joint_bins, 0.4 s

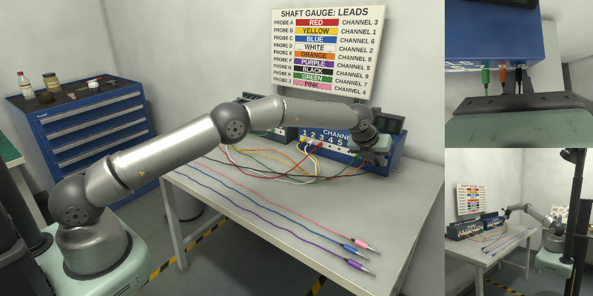R joints 27 67 -4 38 13 41 -39, 796 -392 63, 55 -20 -81, 0 -97 25, 12. Torso joints 410. Base. Camera -68 -597 557, 60 64 -47, 70 -71 -7

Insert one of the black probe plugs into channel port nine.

128 126 128 133 128 125 128 64 128 128 128 128
